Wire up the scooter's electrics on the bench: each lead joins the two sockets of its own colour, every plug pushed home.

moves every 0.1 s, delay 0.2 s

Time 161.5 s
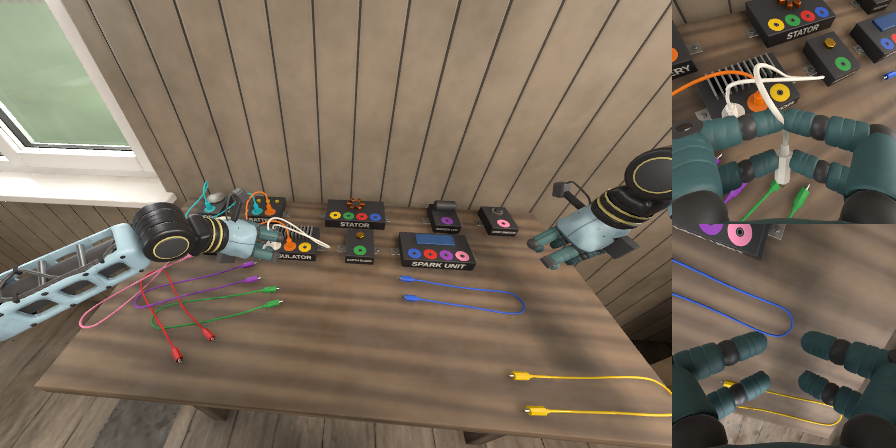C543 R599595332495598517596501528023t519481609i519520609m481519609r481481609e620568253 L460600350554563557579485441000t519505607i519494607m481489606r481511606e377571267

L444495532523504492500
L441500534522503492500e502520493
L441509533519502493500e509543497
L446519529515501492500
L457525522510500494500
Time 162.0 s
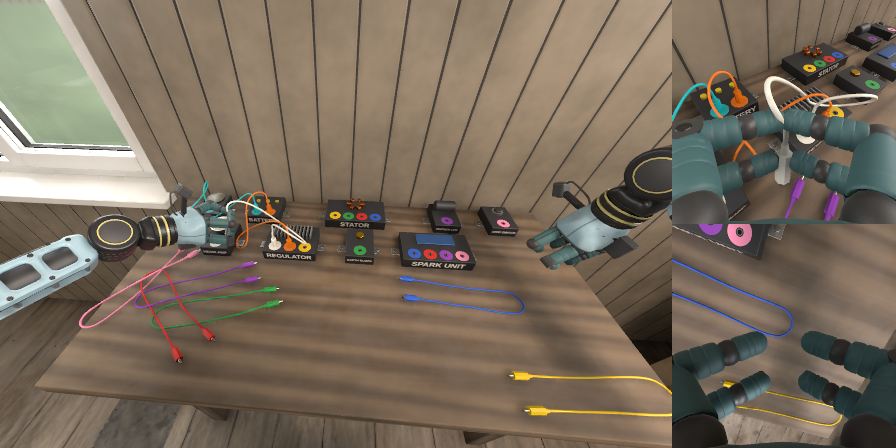C543 R599595332495598517596500528023t519481609i519520609m481519609r481481609e620568253 L435598365566534567572496431000t519505607i519494607m481489606r481511606e373565257

L472525515
L486518508
L495509503501500499500
hold
hold
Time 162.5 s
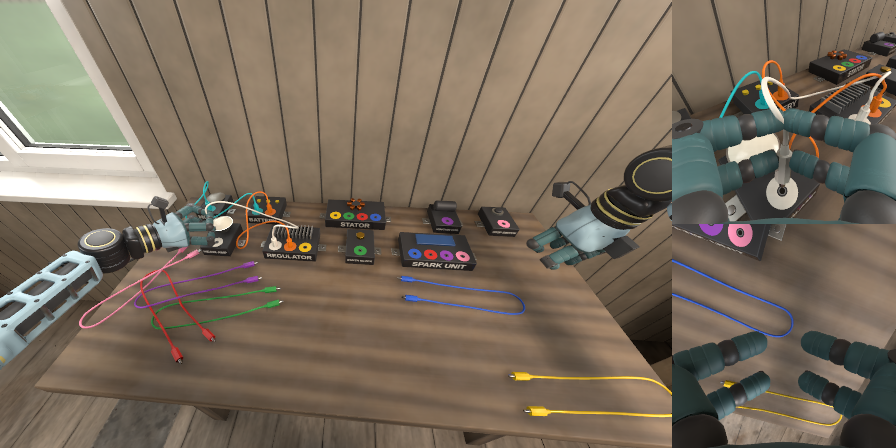C543 R599595332495598517596500528023t519481609i519520609m481519609r481481609e620568253 L420607373568522570572500430000t519505607i519494607m481489606r481511606e379583258

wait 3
L501499499
hold
L501499499
hold
hold
L501503499501500499500
L501506499502500497500
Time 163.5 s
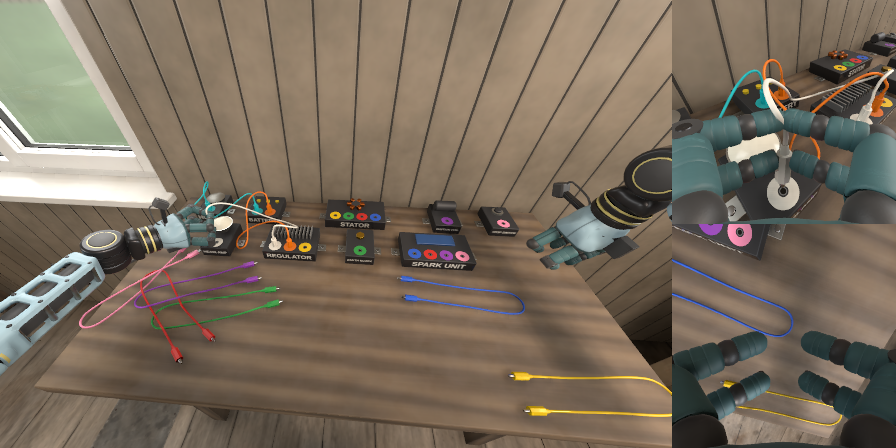C543 R599595332495598517596500528023t519481609i519520609m481519609r481481609e620568253 L420607373568522570572500430000t519505607i519494607m481489606r481511606e380584259

L501509499503500496500e510519499
L501509499503500495500e512521499
L501509499e511518500
L500508499502500498500e509512501
L501507500
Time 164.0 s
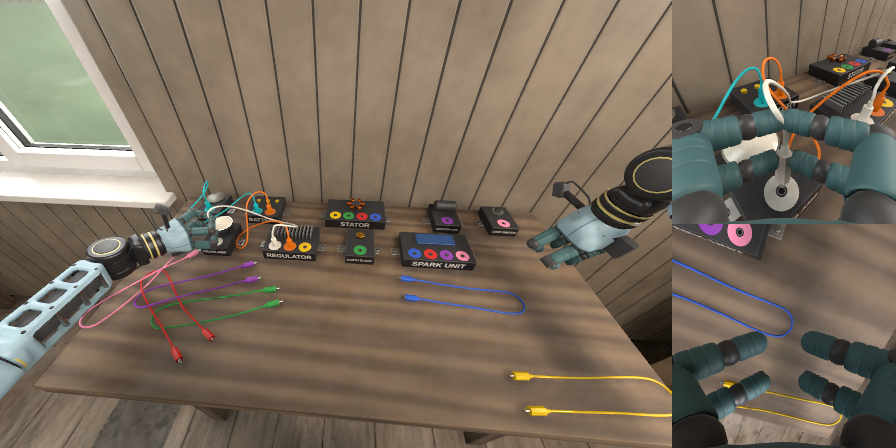C543 R599595332495598517596500528023t519481609i519520609m481519609r481481609e620568253 L421610373569516570571498430000t519505607i519494607m481489606r481511606e382589258

L501506500
L502505500
L501504500
L500504499
L499504498
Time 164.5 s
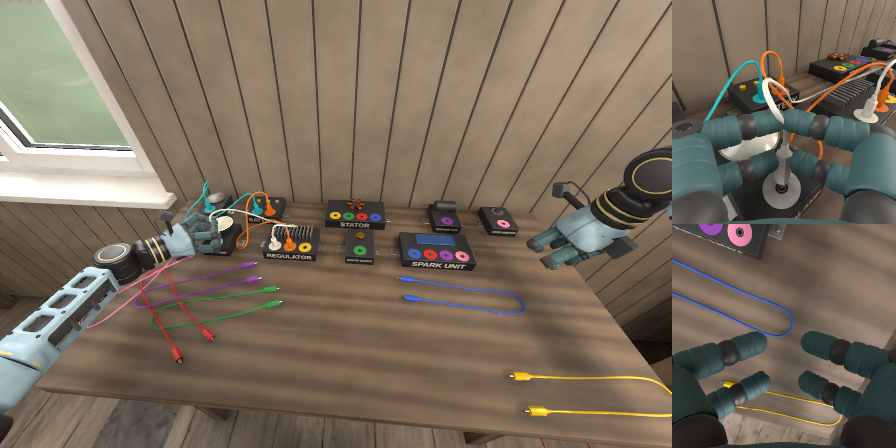C543 R599595332495598517596500528023t519481609i519520609m481519609r481481609e620568253 L421613374569515570571499430000t519505607i519494607m481489606r481511606e385593259

hold
hold
hold
L497506497
L496508496
L495510495
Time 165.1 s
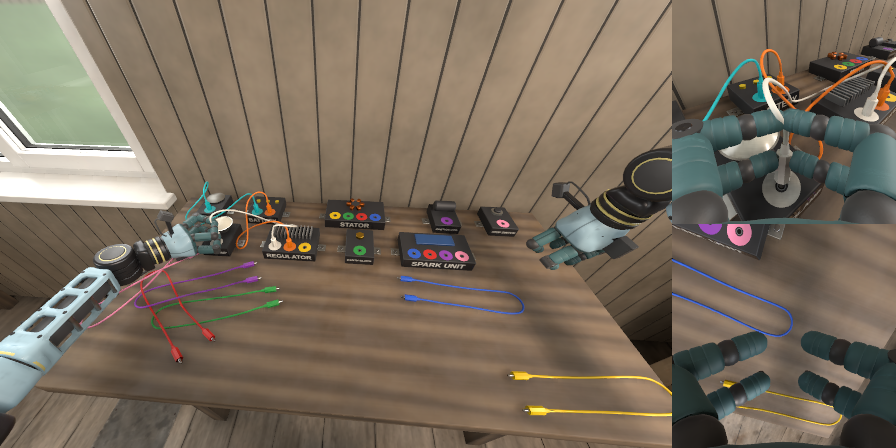C543 R599595332495598517596500528023t519481609i519520609m481519609r481481609e620568254 L421613374569515570571499430000t519505607i519494607m481489606r481511606e385593259

L494511495
L494514495499500499500
L494516496
L495517497
L497516498r500480480
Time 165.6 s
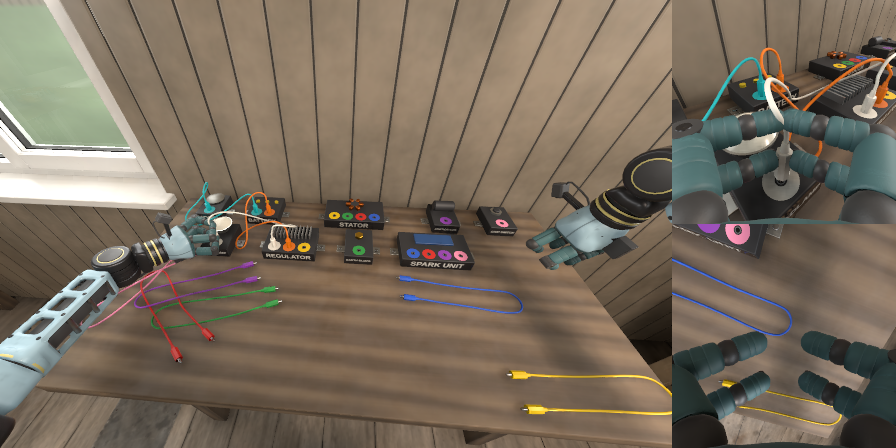C543 R599596333494598517596501528023t519481609i519520609m481519609r481481609e619568254 L419614373569515571571499430000t519505607i519494607m481489607r481511607e384594259

L498514498i500520479
L499512498
Lm500520479
hold
hold
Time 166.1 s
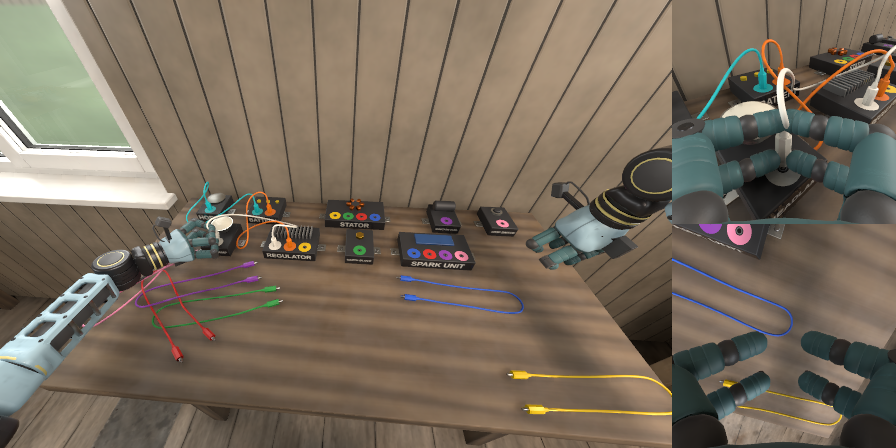C543 R599595333495598517596501528023t519481609i519520609m481519609r481481609e620568255 L418616373569515571571499430000t519504607i519495606m481490607r481510607e385594259

hold
L500510499
L500511499
L500512499
L500512500
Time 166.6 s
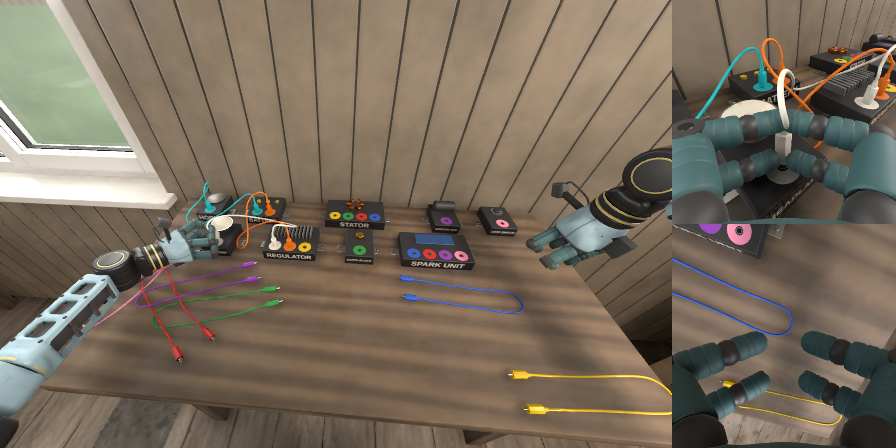C543 R599595333495598517596500528023t519481609i519520609m481519609r481481609e620568255 L418617373569515571571499430000t519504607i519495606m481489607r481509606e385594259

hold
hold
hold
hold
hold
hold
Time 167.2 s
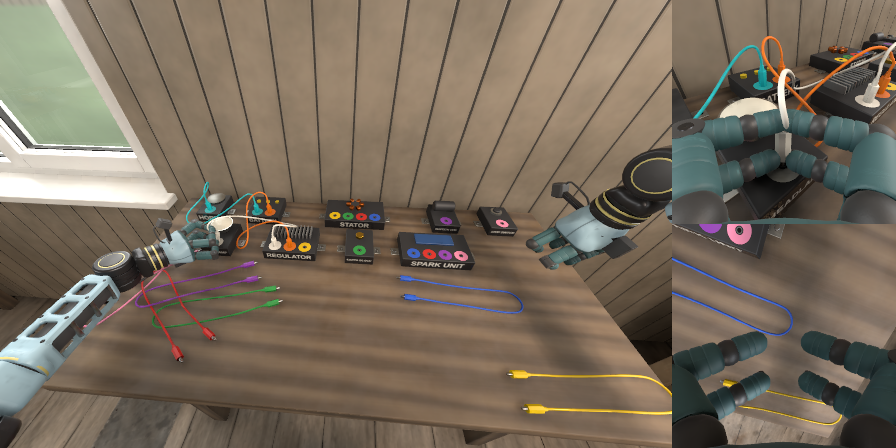C543 R599595333495598517596500528023t519481609i519520609m481519609r481481609e620568255 L418617373569515571571499430000t519504607i519495606m481490607r481509606e386595260

hold
hold
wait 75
L499503498500500500500
L498496496
L497492495
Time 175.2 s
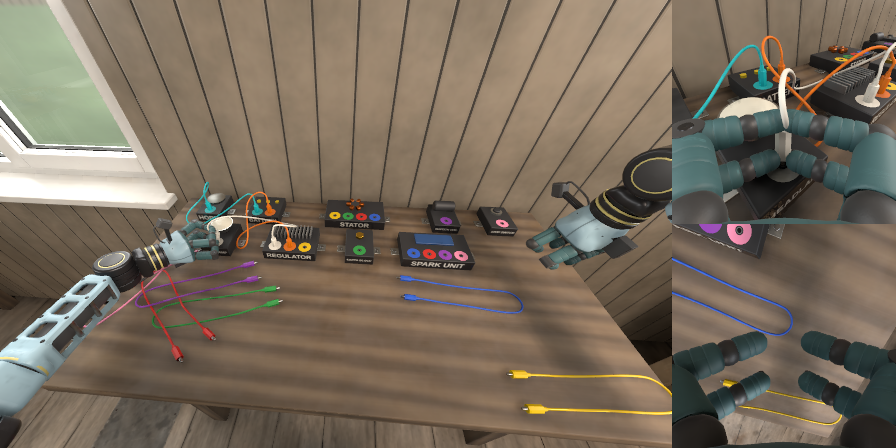C543 R599595333495598517596500528023t519481609i519520609m481519609r481481609e620568255 L418617373569515571572499430000t519504607i519495606m481489607r481509606e386595260

L497488494
L497485494501500500500i500521478
L499482496e497497498
L501474500499500500500
L504465501497500500500
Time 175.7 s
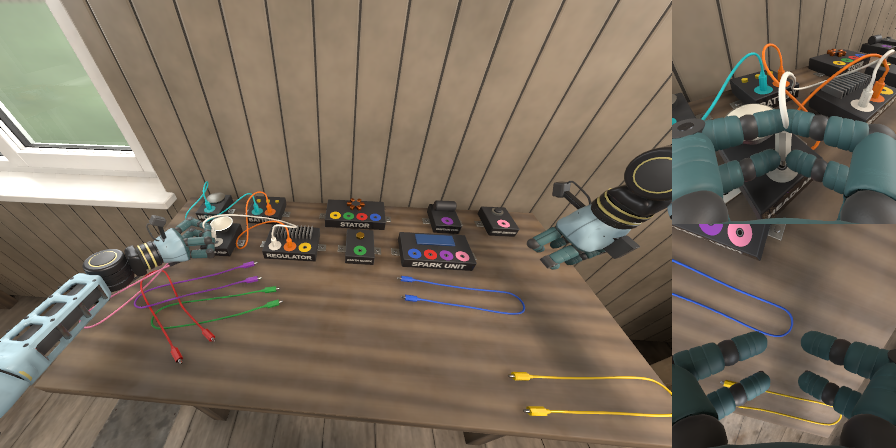C543 R599595332495598517596500528023t519481609i519520609m481519609r481481609e620568253 L418613370569515571572499430000t519504607i519495606m481490607r481510607e384593256

L510456498494500501500
L519454492491500503500
L531463484488499505500
L540476478486499505500
L546490473485498506500
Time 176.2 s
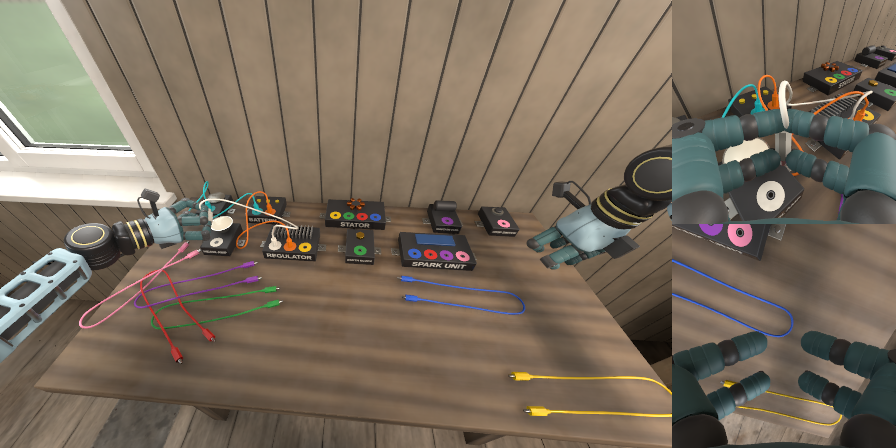C543 R599595332495598517596500528023t519481609i519520609m481519609r481481609e620568253 L422597369568523569572495431000t519504607i519495606m481490607r481510607e378583255

L548497470484498506500
L547501469483498507500
L547502469482497507500
L546502471481496507500
L546502472481495508500
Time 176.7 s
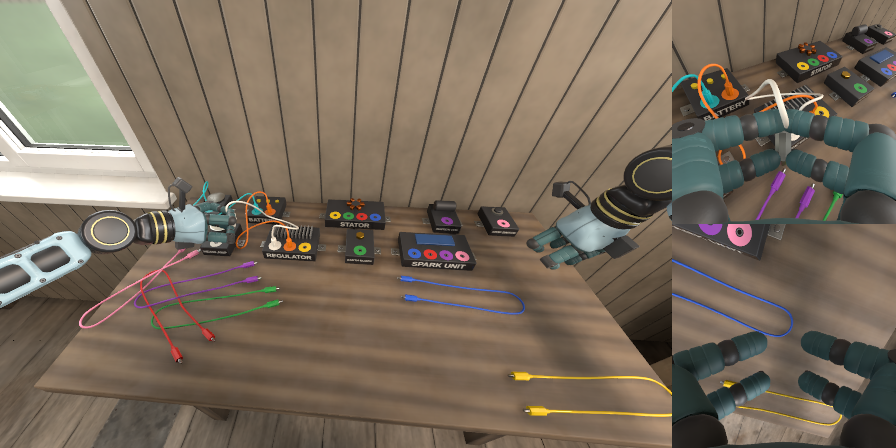C543 R599595332495598517596500528023t519481609i519520609m481519609r481481609e620568253 L442594358563545563575486435000t519504607i519495606m481490607r481510607e372563255

L545502472481495509500
L545502472481494510500
L545502472482494510500
L545502471482494510500
L545504470482494510500
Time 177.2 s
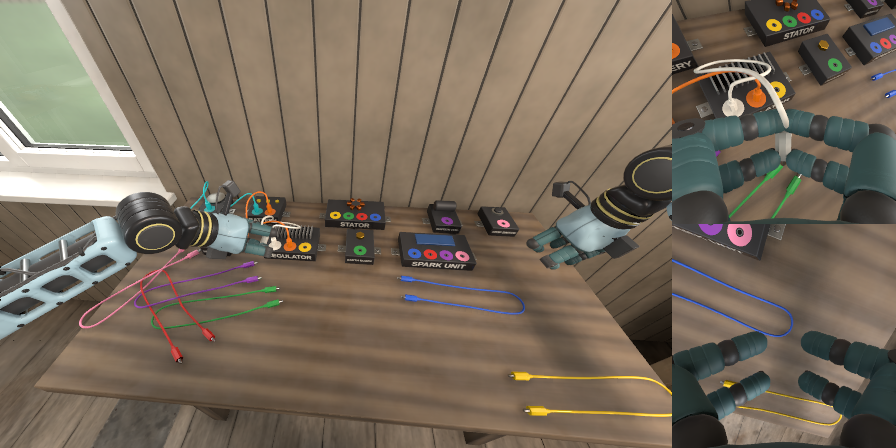C543 R599595332495598517596500528023t519481609i519520609m481519609r481481609e620568253 L462596346552569551581479446000t519504607i519495606m481490607r481510607e377572265

L545506470483494510500
L544512470484493510500
L543518470484494510500
L541525471485494510500
L539530472486494509500e546511524
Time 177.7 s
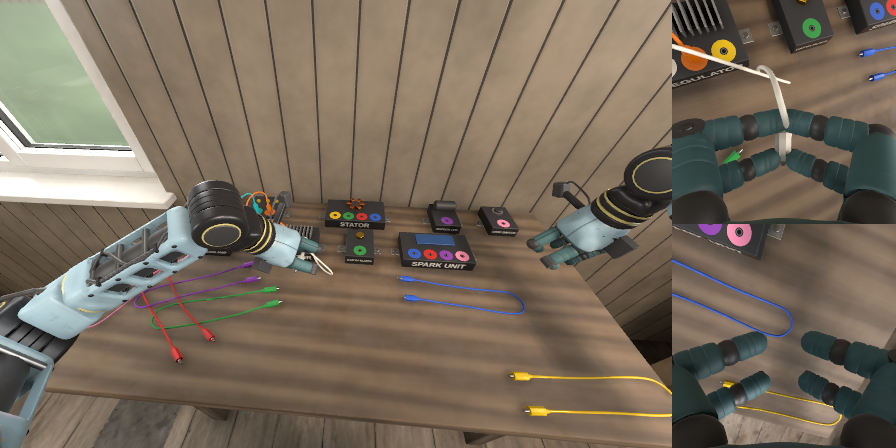C543 R599595332495598517596500528023t519481609i519520609m481519609r481481609e620568253 L481600333537586535589479460000t519504607i519495606m481490607r481510607e394582285

L537535474488495508500
L534538475489495508500
L531537477492496506500
L528533479495497504500
L521524484
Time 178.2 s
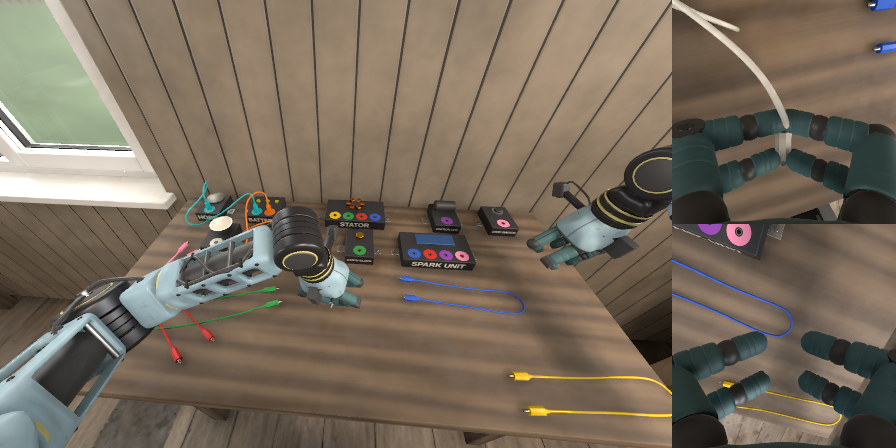C543 R599595332495598517596500528023t519481609i519520609m481519609r481481609e620568253 L498615322522596520595484471000t519504607i519495606m481490607r481510607e414587295

L515517488499500500500
L508513493
L502512497
L500508499
hold
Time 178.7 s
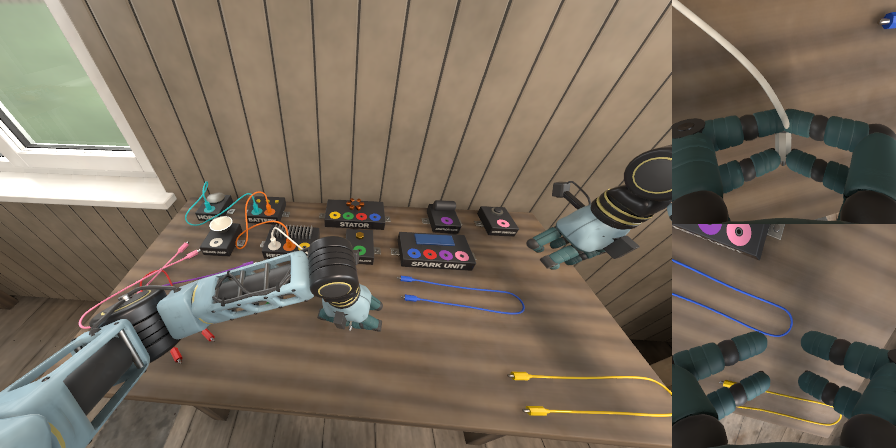C543 R599595332495598517596500528023t519481609i519520609m481519609r481481609e620568253 L506624316519597517595486474000t519504607i519495606m481490607r481510607e423592295

hold
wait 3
L498500499
L497500499
hold
hold
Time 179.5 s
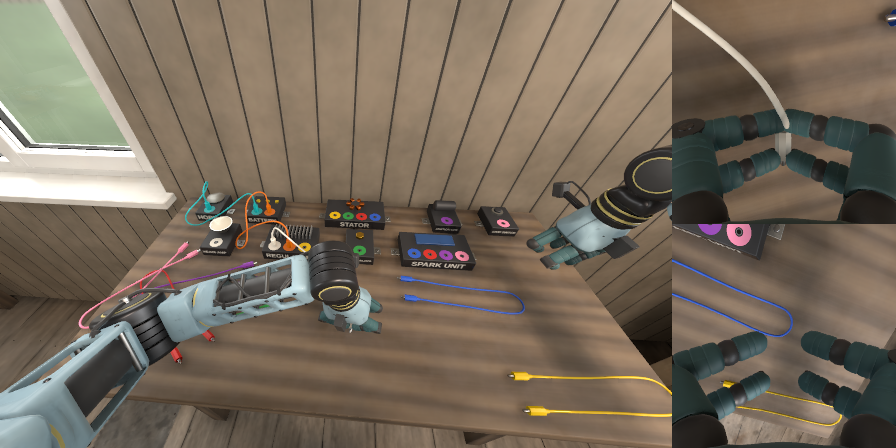C543 R599595332495598517596500528023t519481609i519520609m481519609r481481609e620568253 L506626316519597517595485473000t519504607i519495606m481490607r481510607e422593295

hold
L499503499
L499506499
L499508499
L499507499
hold
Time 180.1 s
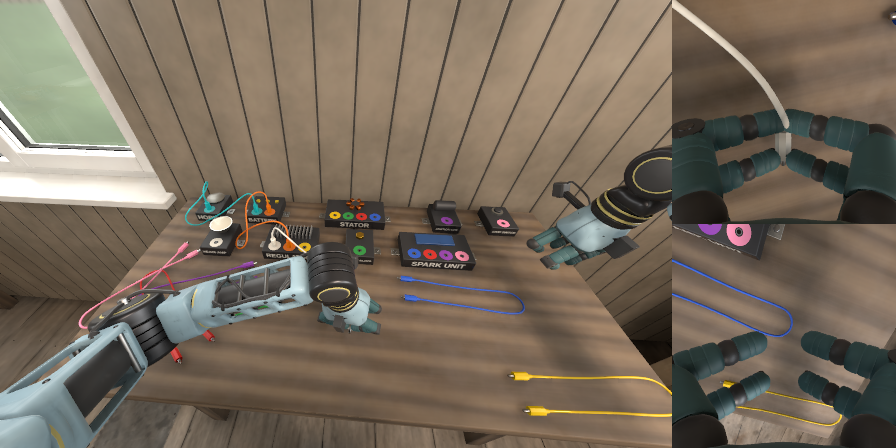C543 R599595332495598517596500528023t519481609i519520609m481519609r481481609e620568253 L505627316519597517595486473000t519504607i519495606m481490607r481510607e422594294

hold
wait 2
L499500500t500488489i500518482m500518481r500482482
Lt500498496i500507492m500510491r500491492
Lt500510501i500492501m500497499r500504500
Lt500514502i500486502m500491501r500509502
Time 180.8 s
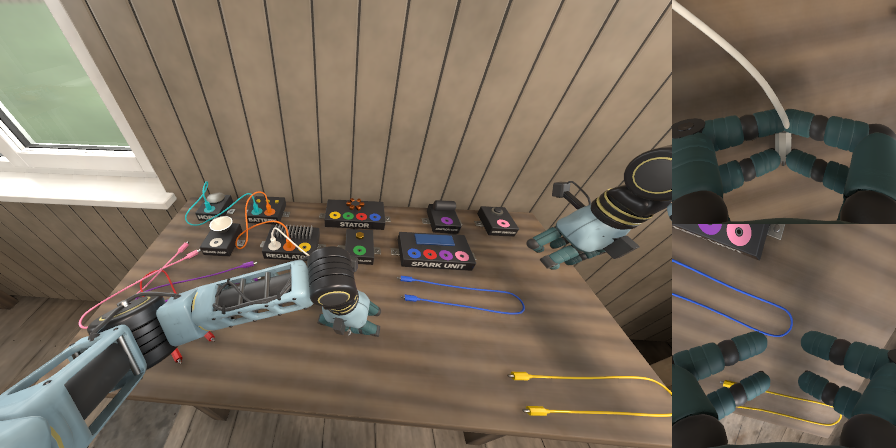C543 R599595332495598517596500528023t519481609i519520609m481519609r481481609e620568253 L505629316519597517595485473000t519504607i519495606m481490607r481510607e422594294

L499497499500500502500i500486503m500487505
L499494499499500504500
L500491499498500506500m500496502
L499488499498499509500r500502501
L499486499498499510500
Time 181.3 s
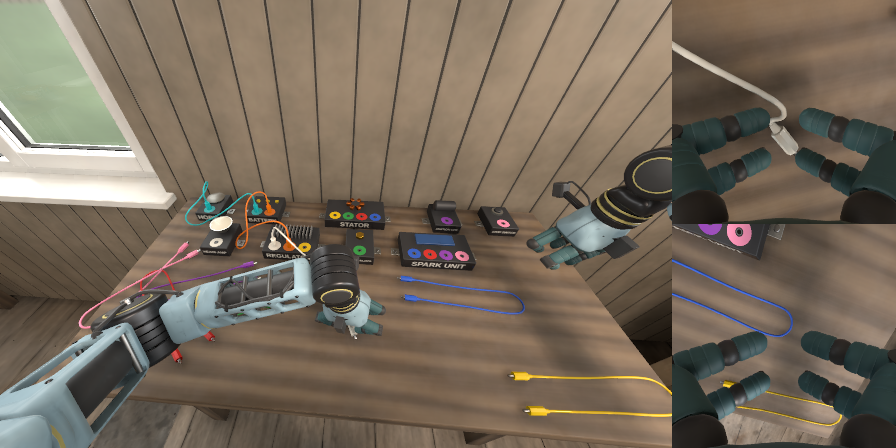C543 R599595332495598517596500528023t519481609i519520609m481519609r481481609e620568253 L505628316517597516596488473020t519518609i519482608m481482608r481518609e423594294

L499485499498499510500e518487512
L499490499499500507500
hold
hold
L499499499
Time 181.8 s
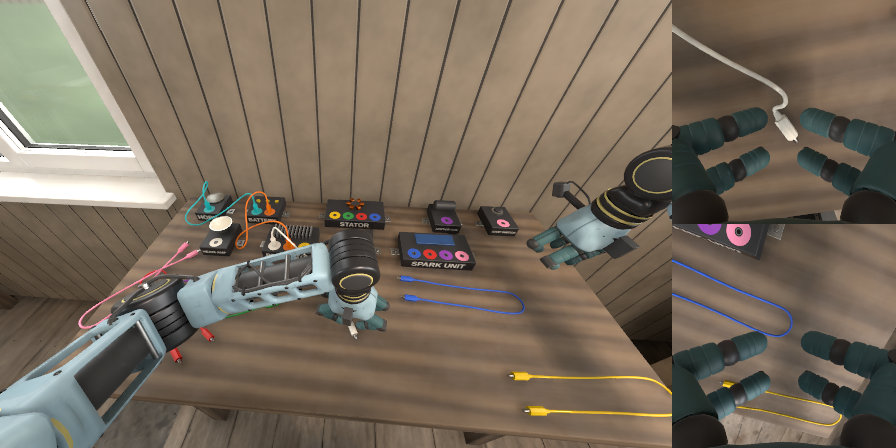C543 R599595332495598517596500528023t519481609i519520609m481519609r481481609e620568253 L505623316504599514597500475022t519519609i519481609m481481609r481519609e429590298

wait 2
R501502493 L499491499
R502505486502499501500 L497481500
R505508477508498505500 L486467504
R507509470514496508500 L471460508500501500500e477472510
R507511463515495507500 L450463515500502500500e452462507
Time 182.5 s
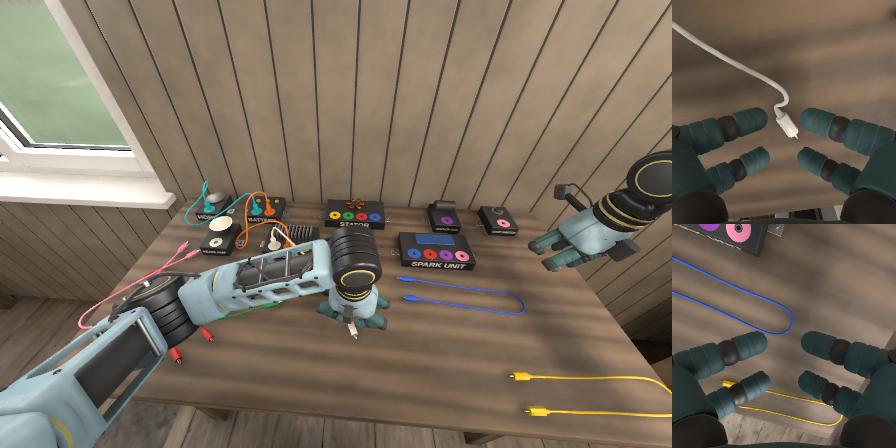C543 R600596330494598517596501528023t519481609i519520609m481519609r481481609e621567250 L505620316504599514597500474022t519519609i519481609m481481609r481519609e430588299

R506511460512495505500 L432472521501503500500e433458497
R505510465507498503500 L420480526500504500500e425462484
R506508474 L415484528500505500500
R505506484 L416486528500505500500
R503503492500500501500 L417486527501505500500
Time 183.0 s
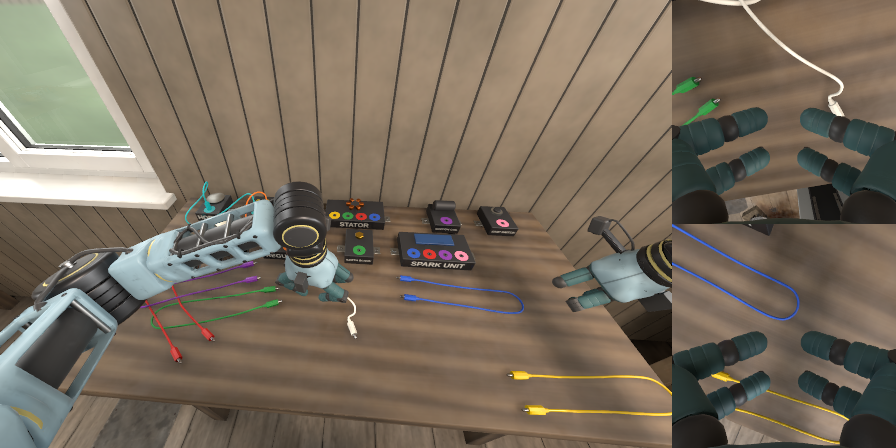C543 R602601317485593533594503534022t519481609i519520609m481519609r481481609e622538224 L484607324505599514596500471022t519519609i519481609m481481609r481519609e410575300

L416486527501505500500
L416487527501505500500
L415487527501504501500
L417487527502504501500
L423487525501503501500
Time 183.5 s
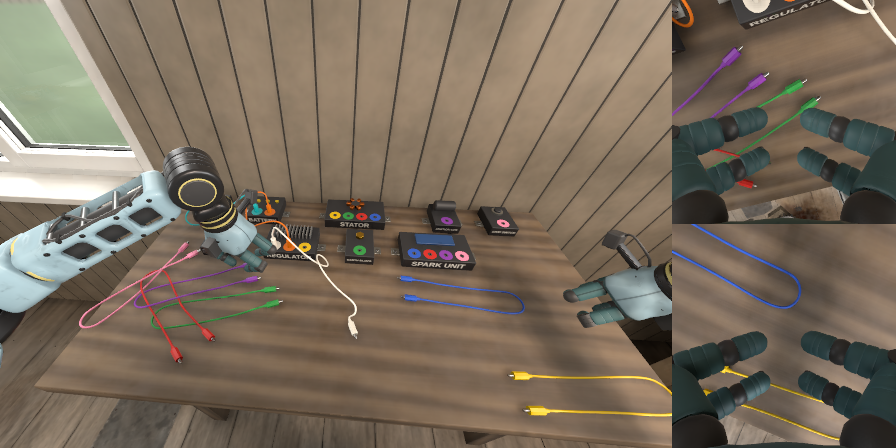C543 R604603313484593534594504534022t519481609i519520609m481519609r481481609e621534220 L448601335507599514593498463022t519519609i519481609m481481609r481519609e385567282

L431489521501502501500
L447491516
L463494511
L480497506
L491499502
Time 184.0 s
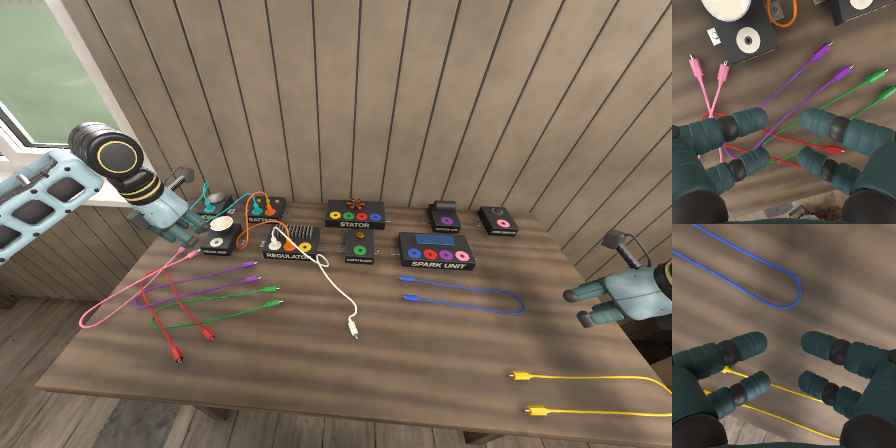C543 R604603313484593534594504534022t519481609i519520609m481519609r481481609e621534220 L417596346508599515591499459022t519519609i519481609m481481609r481519609e378562272

hold
hold
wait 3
L501500499
hold
hold
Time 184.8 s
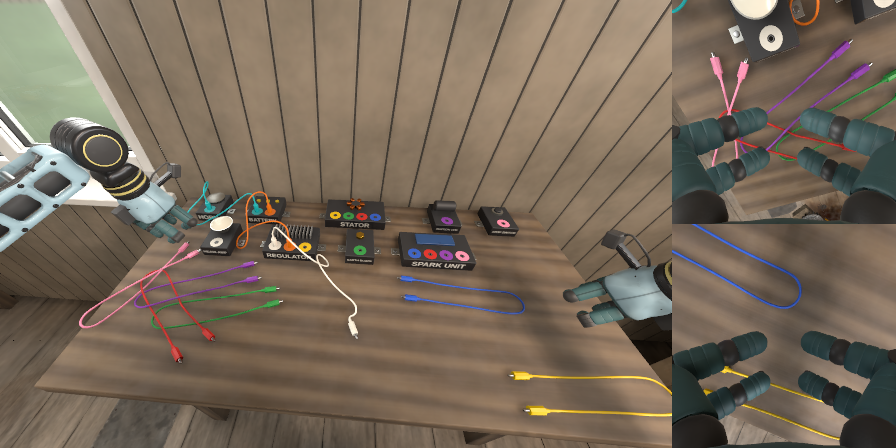C543 R604603313484593534594504534022t519481609i519520609m481519609r481481609e621534220 L411595347507599516591500459022t519519609i519481609m481481609r481519609e377561271

hold
hold
B500505500
B500513500
B500523500
B500532500
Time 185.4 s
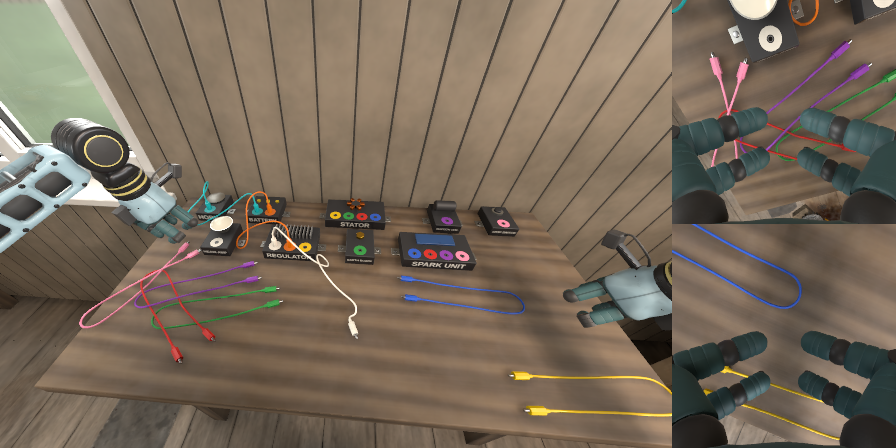C543 R604603313484593534594504534022t519481609i519520609m481519609r481481609e620534220 L411595347507599516591500459022t519519609i519481609m481481609r481519609e377561271

B500541500
B501548500
B501554500
B500559500
B500564500
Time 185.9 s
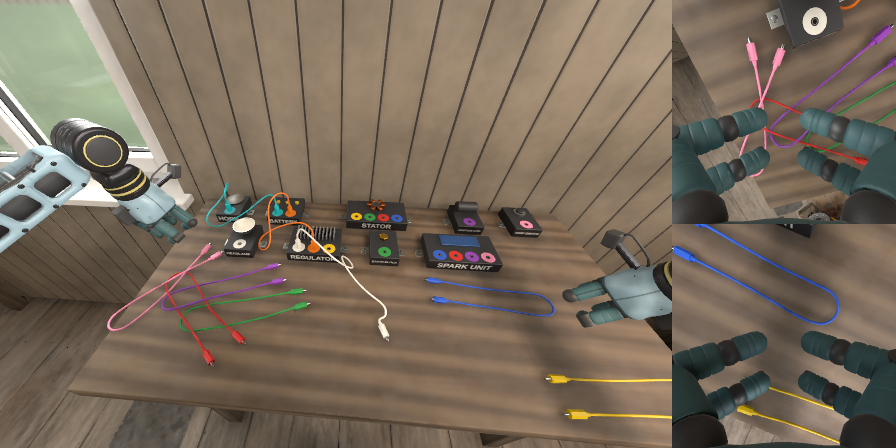C543 R604603313484593534594504534022t519481609i519520609m481519609r481481609e621534220 L411595347507599516591500459022t519519609i519481609m481481609r481519609e377561271

B501566500
B501567500
B500567500
B500566500
B500563500
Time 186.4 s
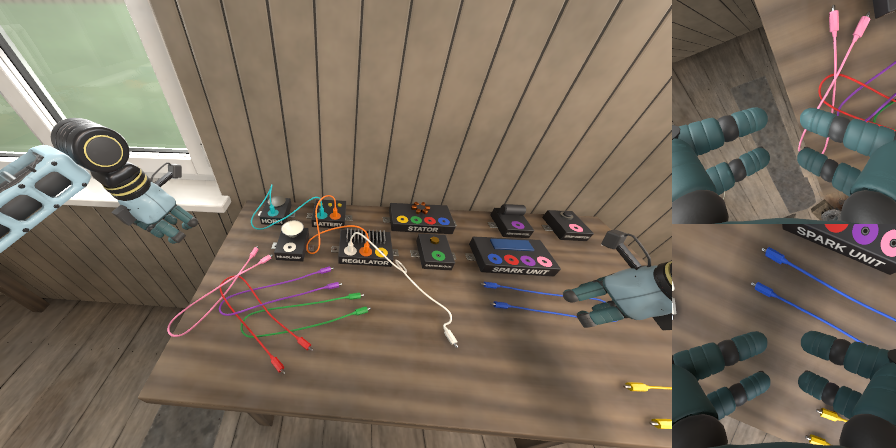C543 R604603313484593534594504534022t519481609i519520609m481519609r481481609e621534220 L412595347507599516591500459022t519519609i519481609m481481609r481519609e378561271

B501559500
B501553500
B500547500
B500539500
B500531499
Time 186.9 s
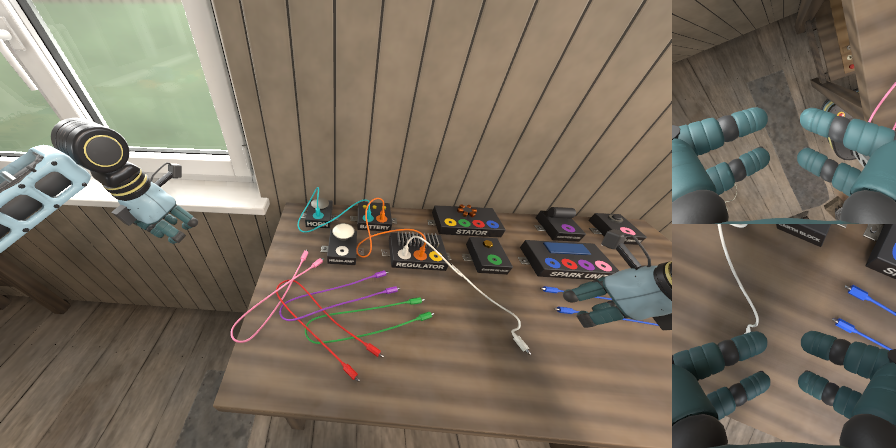C543 R604603313484593534594504534022t519481609i519520609m481519609r481481609e622534220 L412595347507599516591500459022t519519609i519481609m481481609r481519609e378561271

B500522500
B500513500
hold
hold
hold
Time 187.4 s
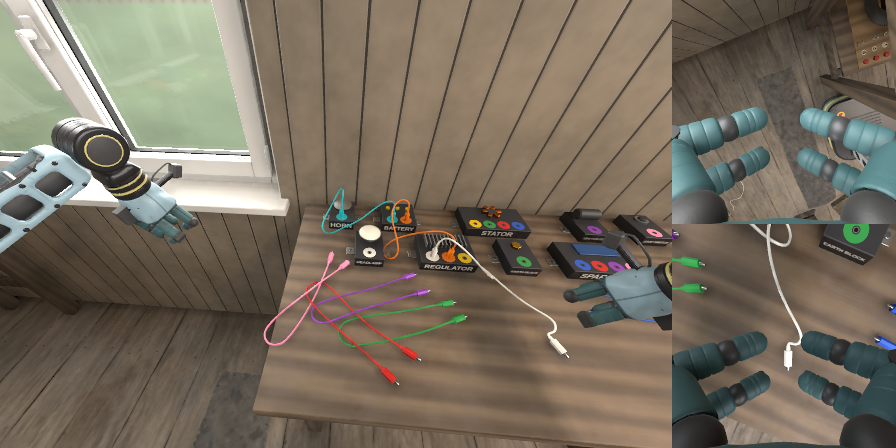C543 R605603313484593534594504534022t519481609i519520609m481519609r481481609e622534220 L412595347507599516591500459022t519519609i519481609m481481609r481519609e379561271

hold
hold
R499508499497500498500
R500520498494500496500
R500538497487500493500
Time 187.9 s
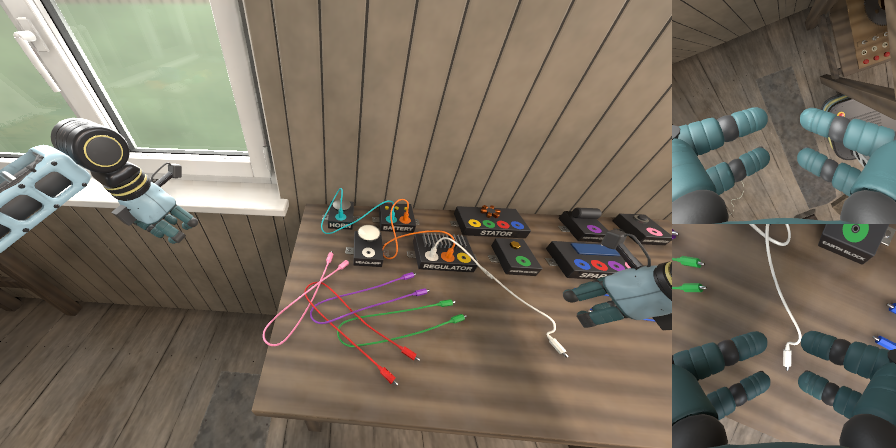C543 R604603313484593534594504534022t519481609i519520609m481519609r481481609e621534220 L411595347507599516591500459022t519519609i519481609m481481609r481519609e377561271

R500549497483501491500
R500547497486501492500
R500536498492501495500
R500520497
hold
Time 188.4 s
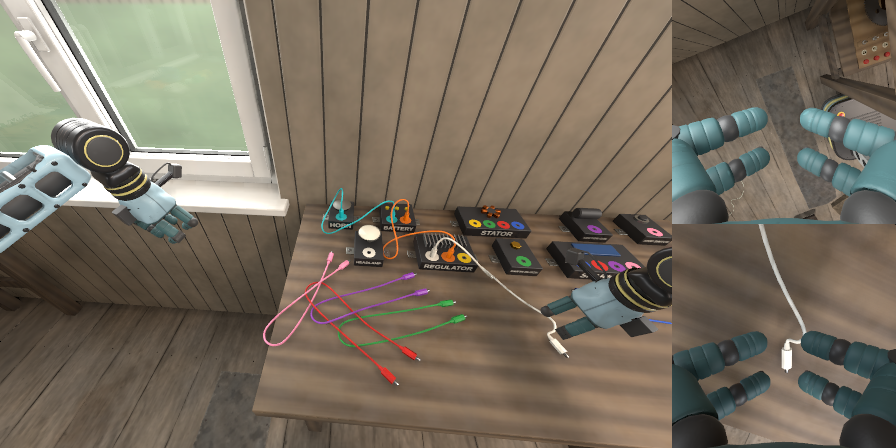C543 R604618312493598517594501533022t519481609i519520609m481519609r481481609e625546229 L412595347507599516591500459022t519519609i519481609m481481609r481519609e377561271

hold
hold
hold
R502502500498500499500
R505504501495500498500
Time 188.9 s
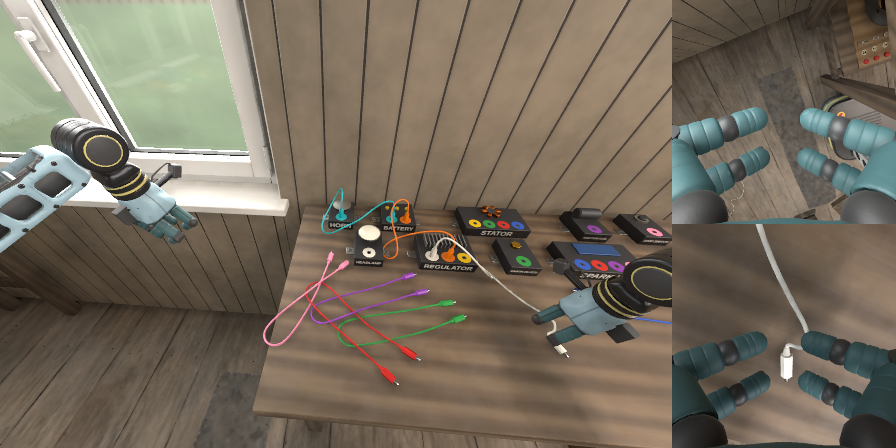C543 R604623311495599515595500533022t519481609i519520609m481519609r481481609e625549231 L412595347507599516591500459022t519519609i519481609m481481609r481519609e378561271

R508509501492499497500
R509513501491499496500
R505517500493500497500
R500519499496500498500
R495518497
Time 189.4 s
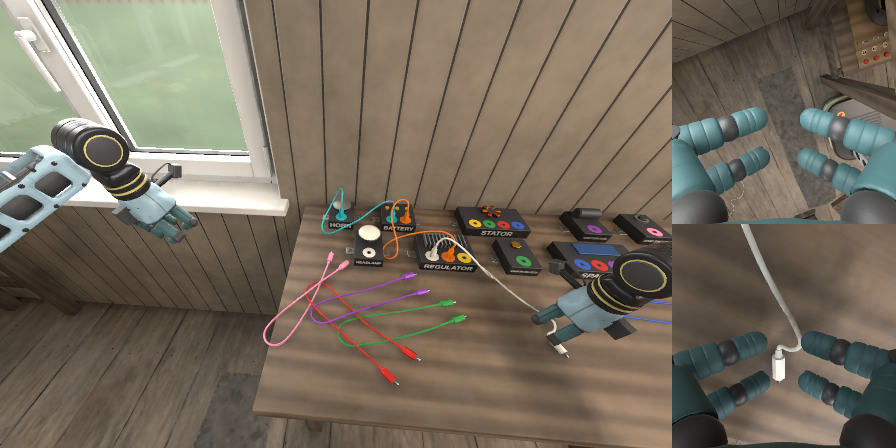C543 R607626312497600507594500533022t519481609i519520609m481519609r481481609e625557234 L412595347507599516591500459022t519519609i519481609m481481609r481519609e378561271

R492516496
R493512497
R496509498
hold
hold
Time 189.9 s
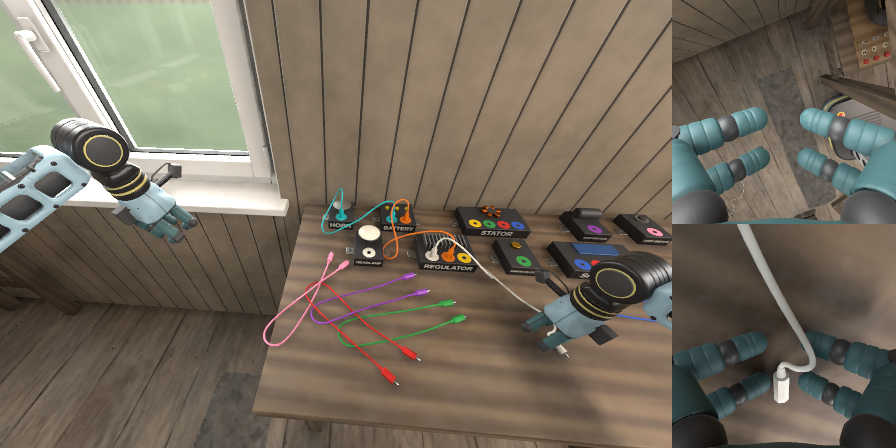C543 R606633311499600503594500533022t519481609i519520609m481519609r481481609e624563236 L412595347507599516591500459022t519519609i519481609m481481609r481519609e378561271

Rr500498502
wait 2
Rt500505500i500495500m500496501r500503501
Rr500504501
Rt500505500i500495500
Rt500505500i500495500m500496501r500503501
